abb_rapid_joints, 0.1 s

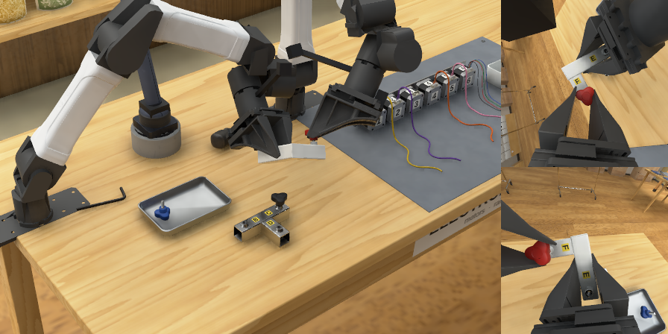R joints 76 39 77 76 152 -100, 324 62 145, 84 -31 -45, -14 -92 36, 25. L joints 9 -5 113 48 51 57, 335 118 170, 21 -67 -71, -54 53 -65, 27. Camera 1216 -700 986, -63 49 -60, 60 80 2
T_ROB_R: MoveAbsJ [76.3,38.5,77.3,76.4,152.3,-100.0], vmax, fine, tool0;
T_ROB_R: g_MoveTo 24.6;
T_ROB_L: MoveAbsJ [9.4,-5.1,113.4,47.5,51.5,56.7], vmax, fine, tool0;
T_ROB_L: g_MoveTo 27.1;

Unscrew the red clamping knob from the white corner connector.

T_ROB_R: MoveAbsJ [76.3,38.5,77.3,76.5,152.3,-100.0], vmax, fine, tool0;
T_ROB_R: g_MoveTo 14.6;
T_ROB_L: MoveAbsJ [6.6,-14.2,129.5,29.2,46.6,82.4], vmax, fine, tool0;
T_ROB_L: g_MoveTo 25.2;
